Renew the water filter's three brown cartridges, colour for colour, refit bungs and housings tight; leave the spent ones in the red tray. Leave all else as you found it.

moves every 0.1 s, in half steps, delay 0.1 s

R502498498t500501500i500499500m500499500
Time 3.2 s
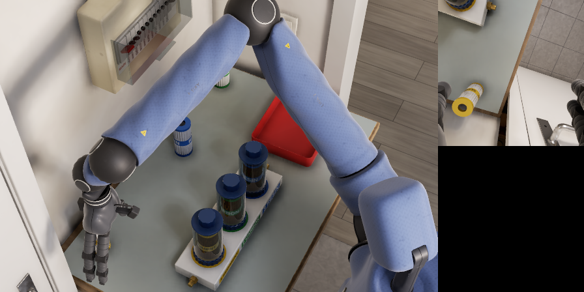C550 R427831457501600499475500403152t500408677i515590678m485590678e510726529

R502498498500514500500t500509500i500491500m500491500
R502498498502536502500t500512500i500488500m500488500e498502500
R502498496502558502500t500511500i500489500m500489500e508488490
R502496496500572502500t500509499i500490499m500490499e504492494
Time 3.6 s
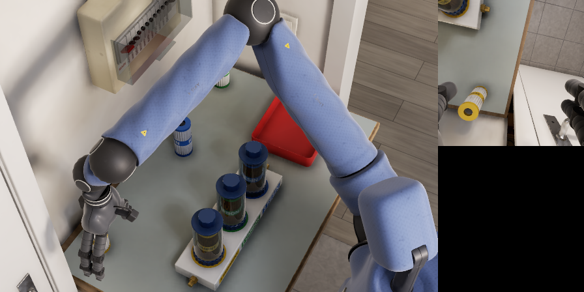C550 R427831458500600500459500409139t500418677i515580679m485580679e510726529

R502496496500578500500t500507499i500489499m500489499
R502498498500582500500t500506500i500489500m500489500e490516510
R502500498500572500500t500506500i500488500m500488500e504496496
R502496498500558500500t500507500i500488500m500488500e508488494
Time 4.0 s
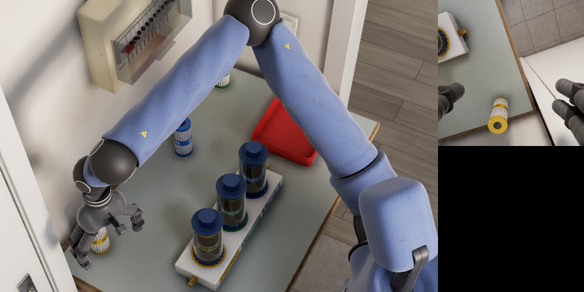C550 R427831457500600500416500445118t500427677i515567678m485567678e509726529

R504494496500536500500t500508500i500488500m500488500
Rt500508500i500488500m500488500
Rt500509500i500488500m500488500
R500498498500500502500t500509500i500488500m500488500
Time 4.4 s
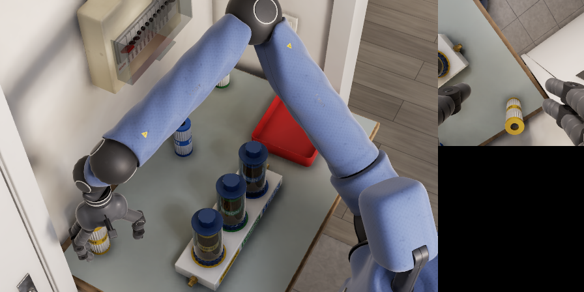C550 R427831457501600500406501465094t500436677i515553678m485553678e510724527

Rt500509500i500488500m500488500
R502498496500500500500t500509500i500488500m500488500
Rt500510500i500495500m500495500
Rt500512500i500495500m500495500
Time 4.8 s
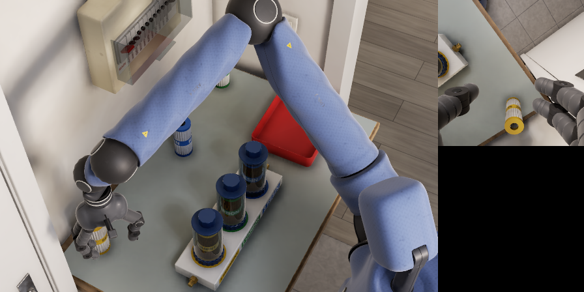C550 R427831457500600500406500465069t500447677i515539678m485539678e510725528

Rt500512500 B500500495
Rt500507500i500499500m500499500 B500500485
Rt500506499i500493499m500493499 B500500472
Rt500502500i500499500m500499500 B500500460
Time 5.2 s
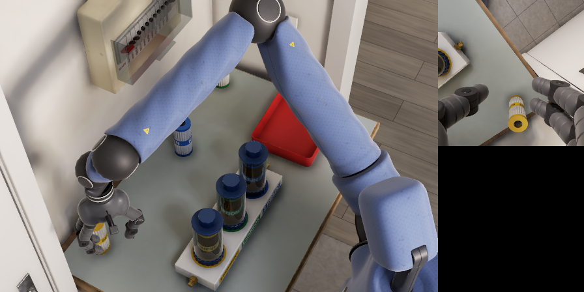C550 R429831462500600500405500468055t500459677i515536678m485536678e513725529

Rt500506499i500496499m500496499 B500500450
Rt500502500i500502500m500502500 B500500441
B500500432
B500500426
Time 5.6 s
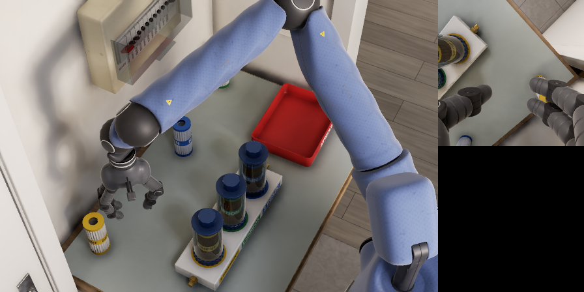C550 R440831486500600500402500482048t500463676i515534678m485534678e531725539

B500500422
B500500419
B500500419
B500500421
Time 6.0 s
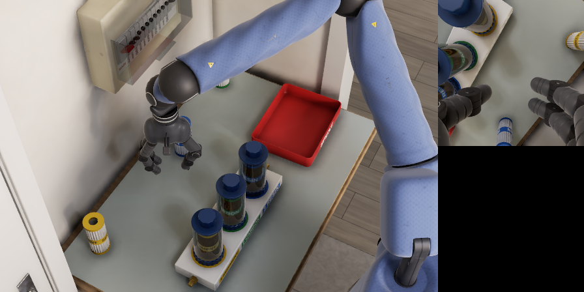C550 R464831518500600500400500505049t500463676i515535678m485535678e564725549

B500500425
B500500430
B500500437
B500500446
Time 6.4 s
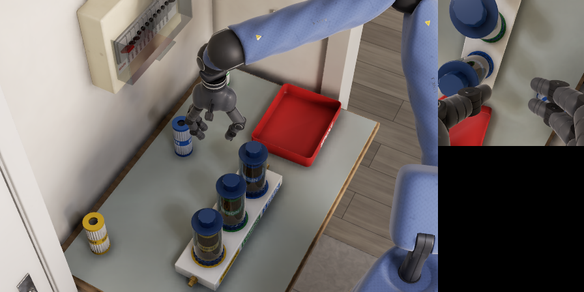C550 R491831542500600500404500526049t500463676i515535678m485535678e597725551

B500500456
B500500468
B500500480
hold
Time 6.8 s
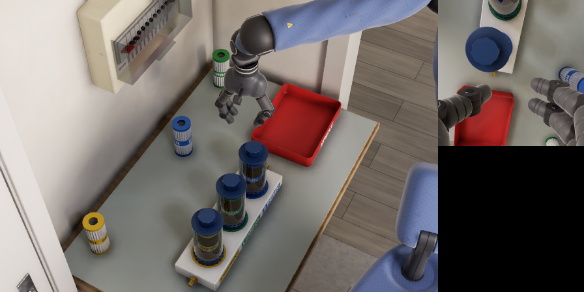C550 R509831553500600500407500537049t500463676i515535678m485535678e616725549

hold
hold
hold
R502496496
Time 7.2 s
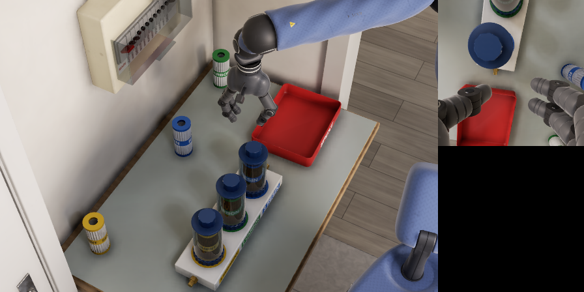C550 R510831554500600500408500538049t500463676i515535678m485535678e618725548

hold
hold
R500496492
R505490472500498500500
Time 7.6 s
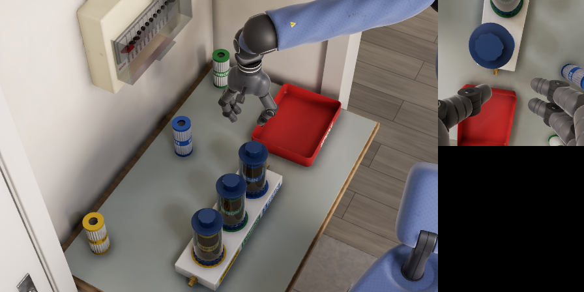C550 R510831553500600500408500538049t500463676i515535678m485535678e619725548

R511484450500494500500
R513482436500492500500
R513486436500492500500e512490490
R509502454500492500500e508496496
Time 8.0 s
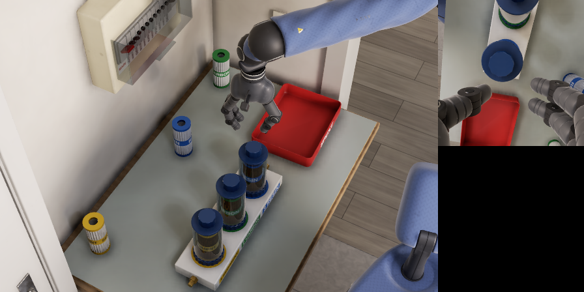C550 R512829543500600500406500534049t500463676i515535678m485535678e621723547

R504514478500494500500
R500514494
hold
R500498496
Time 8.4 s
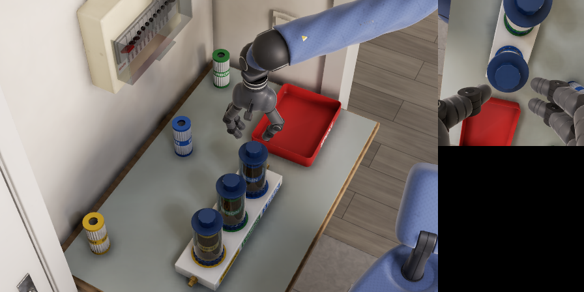C550 R513831540500600500405500531049t500463676i515535678m485535678e621723547

hold
hold
hold
R498498496
R498496496
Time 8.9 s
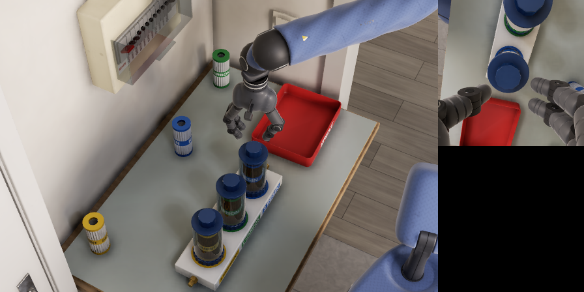C550 R513831539500600500405500531049t500463676i515535678m485535678e621723547

hold
R500496496
hold
hold
R504518492
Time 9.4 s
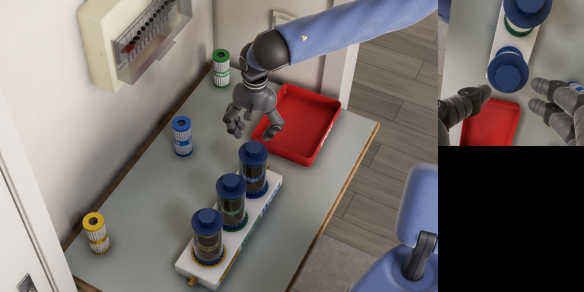C550 R513831539500600500405500531049t500463676i515535678m485535678e621723547

R508540488
R508554488500498500500
R504556492e492526524
R502546494
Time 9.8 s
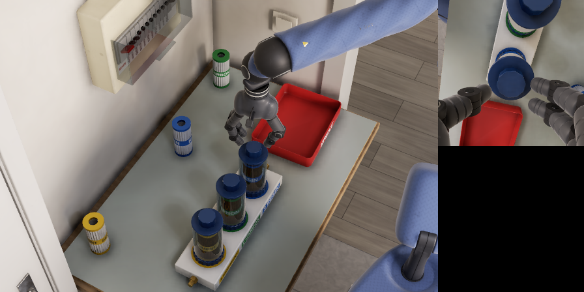C550 R514838538500600500405500531049t500463676i515535678m485535678e621726550

R502530494
R500522496
R502520496i500501501m500501501
R502520496
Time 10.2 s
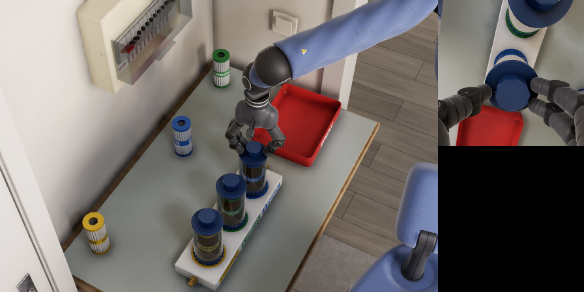C550 R514844537499600501405499530049t500463676i515534677m485534677e620729553

Rm500502501
Rt500503500i500499501m500499501
Rt500506499i500497500m500497500
R500516496t500511498i500493500m500493500
R500502494t500521494i500486497m500486497
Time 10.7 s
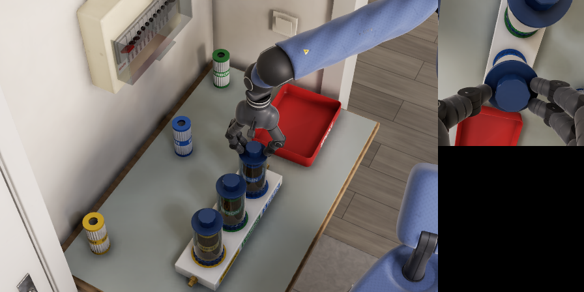C550 R514845537498600501405498531048t500463676i515534677m485534677e621730553

R500486492t500530490i500477495m500477495
R498484492t500529489
R496484492t500528489
hold
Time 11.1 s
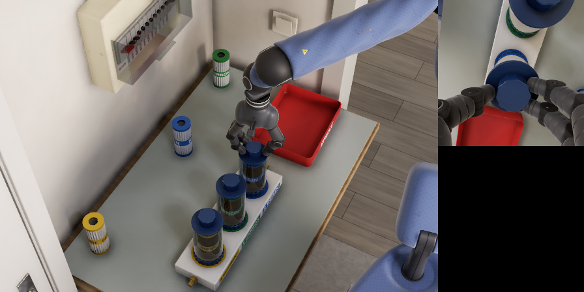C550 R514844537500600500405499530038t500467676i515529676m485525676e620729553

R498484492m500486495
hold
Rt500532488i500477493m500481494e502494494
R496486494500490500500
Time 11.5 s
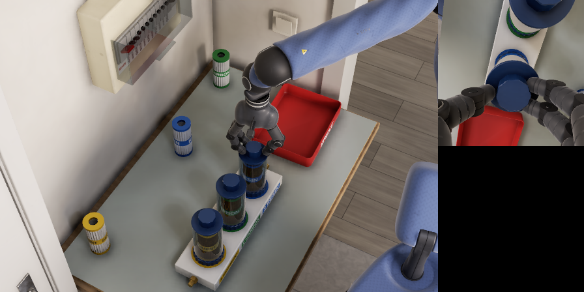C550 R514844537500600500405500530037t500468676i515530677m485525676e620729552

R496486494500476500500
R498486494500456500500
R498486496500438500500e502486488
R498486496500418500500e502480484
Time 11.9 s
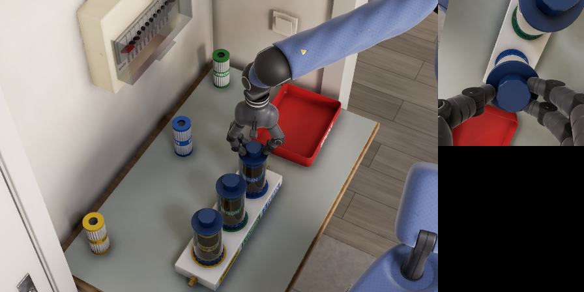C550 R514844537500600500401500515037t500468676i515529677m485525677e620728551

R498486494500404500500e500478480
R498486494500398500500e500480480
R498486496500398498500e500480480
R498486496500400498500e500480480
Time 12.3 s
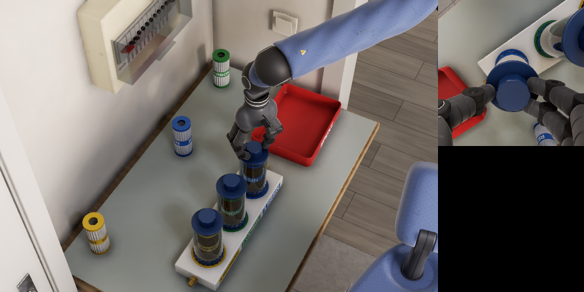C550 R514844537500600500412500453037t500467677i515529677m485525677e619724548

R498486496502400500500e500478478
R498486496502400500500e500478478
R498486496502398500500e498478476
R498486498502396498500e495476474
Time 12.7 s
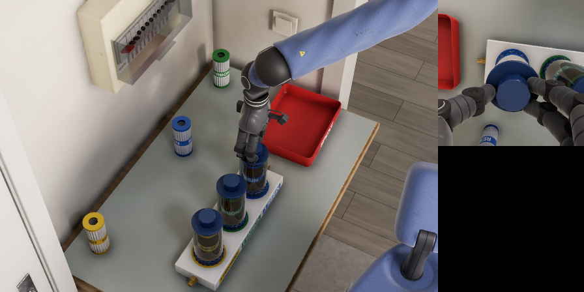C550 R513844537500600500464500407037t500468677i515529677m485525677e619720543

R498486498502396498500e495476472
R498486498502396498500e495476470
R500486498502394500500t500528488i500474492m500479493e495476470
R500486500502394500500e495474470
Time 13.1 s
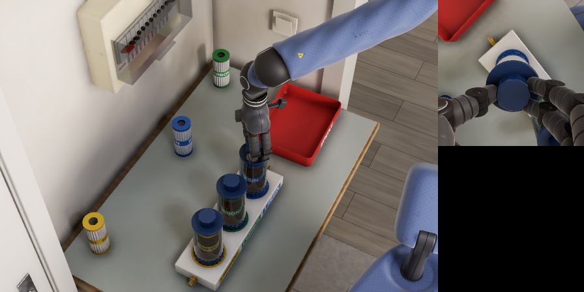C550 R513844537500600500537500407032t500473675i515529677m485525677e618715538

R500486500502396500500e495476470
R498488500502396500500e495476468
R498488502502396500500e495476468
R498488502502396500500e495476466
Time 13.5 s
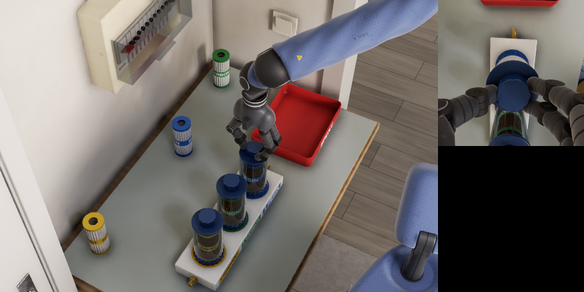C550 R513844536500600499590499457031t500473675i515529678m485525677e616710532

R498488502502396500500e495478468
R498488502502394502500e497478466
R498488502502394502500i500476492m500480493e497478466
R498488500502396502500e495478466
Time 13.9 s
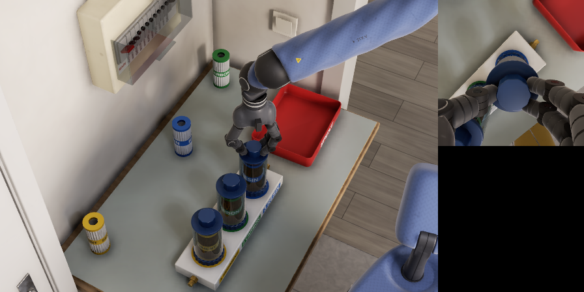C550 R513843536501600499595500531031t500473676i515529678m485525677e614706525

R498488500502396500500e493480466
R498488500502396500500e493480466
R498488500500396500500e493480464
R498488500500418502500
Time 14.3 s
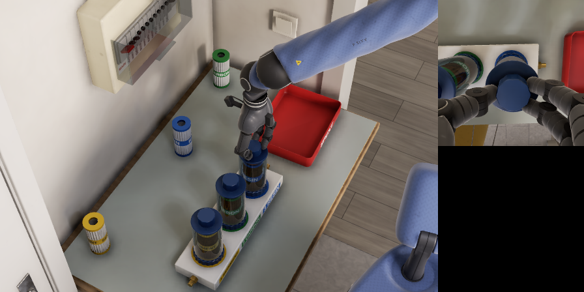C550 R514843536501600500549500587031t500473676i515529678m485525677e612701518

R496488498500456502500
hold
Rt500527489m500481493
R496488496
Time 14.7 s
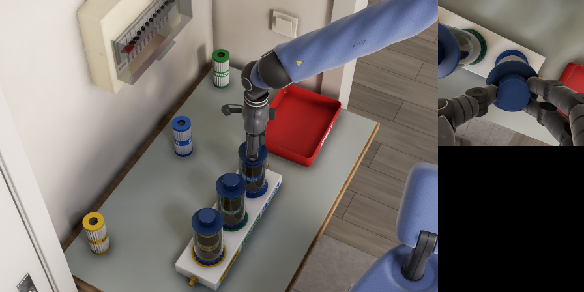C550 R514843536500600500514500599031t500473676i515529678m485525677e611699514

Rt500514495i500488497m500490497
R496488496500502500500t500499500i500499500m500499500e506508514
R496488496500504500500t500498500i500501500m500501500e508512524
R496488498500504502500t500497500i500502500m500502500e511514528
R496490498500524502500t500497499i500503499m500503499e519532560
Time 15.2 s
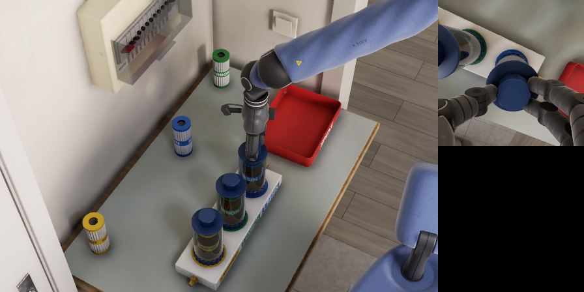C550 R514843536500600500515500599035t500471676i515531679m485527678e612700516

R496494496500560500500t500496500i500504499m500505499e526562599
R498498498500588500500t500496501m500505500e522578612
R498498500500598500500t500496501i500501500m500504500e514566588
R498496498500600500500m500502501
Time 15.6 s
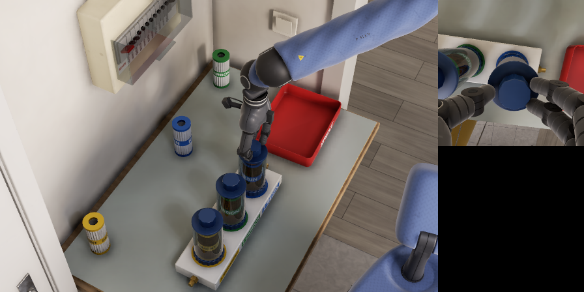C550 R513842536500600500550500587044t500467676i515535678m485532677e617711533

R498496496500600500500
R498496496500600500500
R500498498500600500500e500522524
R500498500500600500500
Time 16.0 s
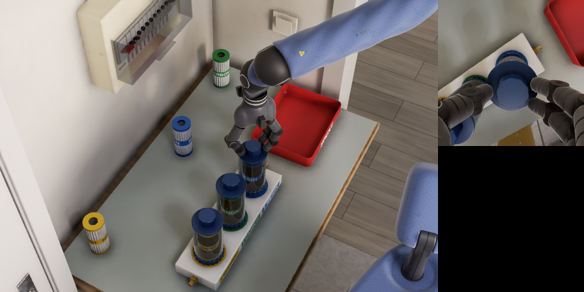C550 R513842537500600500595500531047t500465676i515535678m485535678e618718542

R500498500500600500500
R500498500500600500500e502524524
R500498498500600502500
R500496498500600502500e502520520
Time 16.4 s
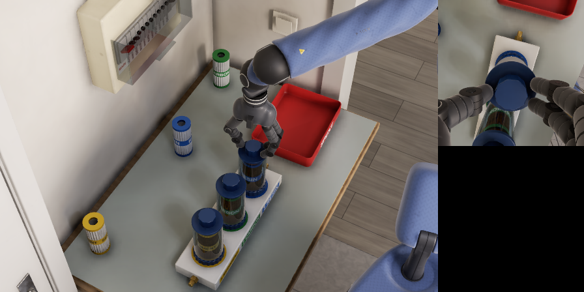C550 R513842537500600500592500460047t500465676i515535678m485535678e619723546

R500496498500600500500
R500498498500600500500e498522520
R500500498500598500500e500514512
R502498496500596500500e502506506
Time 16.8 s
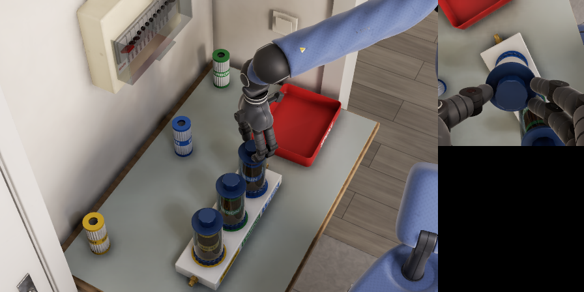C550 R513842537500600500542500409047t500465676i515535678m485535678e619727550

R502496496500594500500e502510510
R502498496500594500500e502518516
R500498498500598502500
R500498496500600502500e502522520
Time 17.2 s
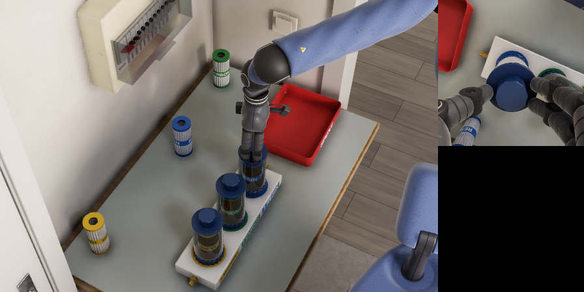C550 R514842537500600500474500403047t500465676i515535678m485535678e619728552

R502498496498600500500
R502498494498600500500e500520516
R500498494500600500500
R500496494500600500500e500518514
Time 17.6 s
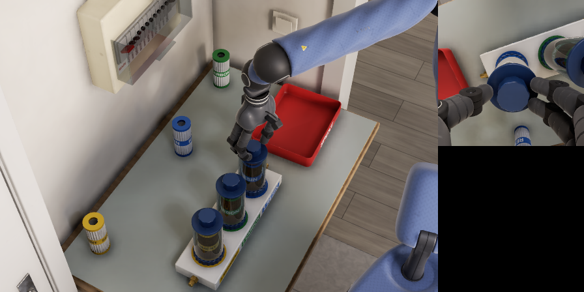C550 R514842537500600500417500445047t500465676i515535678m485535678e620733555

R500498494500600502500
R500498496500594500500e500518516
R500498496500560500500
hold
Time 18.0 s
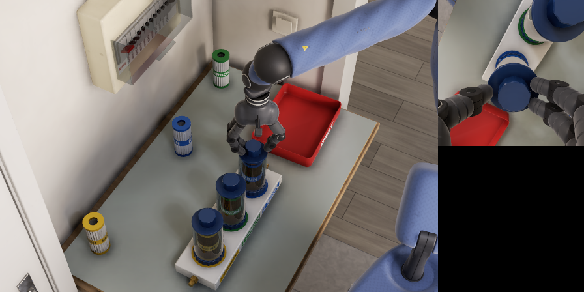C550 R514842537500600500401500513047t500465676i515535678m485535678e620736558

hold
hold
R498498500500500500500t500508500i500492500m500491500e502496496
R496500502t500503500i500498500m500497500e500488492
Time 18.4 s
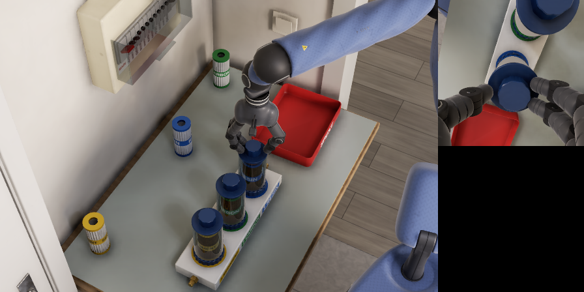C550 R514842537500600500403500522047t500465676i515534678m485534678e619736558

Rt500513497i500490498m500489498e500490494
Rt500505500i500495500m500494500
Rt500499500m500495500
Rt500508498i500495499m500493498
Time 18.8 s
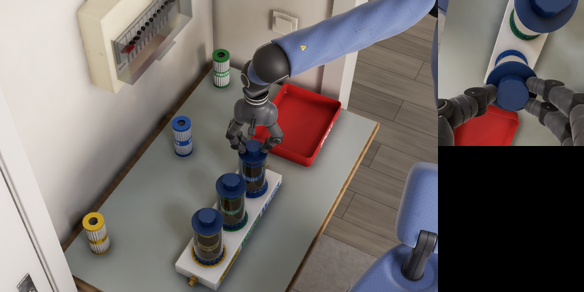C550 R514842537500600500403500523035t500471676i515529678m485528678e619734557

Rt500520492i500486495m500485494
R500498496500494500500t500531487i500478492m500477491e502498496
R500496498500462500500e502482484
R498496498502430500500t500530488i500478493m500477492
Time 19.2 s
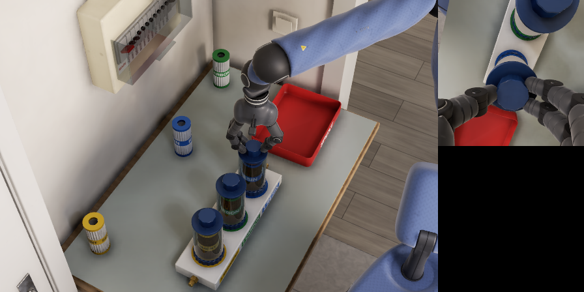C550 R514842537500600500402500518032t500472676i515527677m485527677e619734556

R498496498502410500500i500477492e500480484
R498496498500402498500t500530487
R496496498500402498500e498482484
R496496498502404500500
